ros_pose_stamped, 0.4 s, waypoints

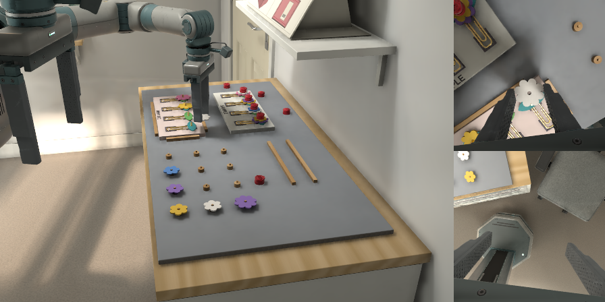R 396 -195 311, 0 0 -100, 0 -100 0, 128. L 482 459 74, 1 0 -100, -13 -99 0, 49. Base. Camera 753 -792 616, -14 88 -46, 99 15 -1
right_pose: {position: {x: 0.3963, y: -0.1946, z: 0.3114}, orientation: {x: -1.000, y: 0.000, z: 0.001, w: 0.000}}
right_gripper: {position: 0.1280}
left_pose: {position: {x: 0.4817, y: 0.4590, z: 0.0737}, orientation: {x: -0.998, y: 0.066, z: -0.003, w: 0.000}}
left_gripper: {position: 0.0486}
base: {forward: 0.0000, left: 0.0000, turn_left: 0.000}

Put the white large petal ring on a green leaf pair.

right_pose: {position: {x: 0.3961, y: -0.1944, z: 0.3114}, orientation: {x: -1.000, y: 0.000, z: 0.001, w: 0.000}}
left_pose: {position: {x: 0.4281, y: 0.5327, z: 0.0651}, orientation: {x: -1.000, y: 0.028, z: -0.001, w: 0.001}}
left_gripper: {position: 0.0455}
base: {forward: -0.0001, left: -0.0001, turn_left: 0.000}
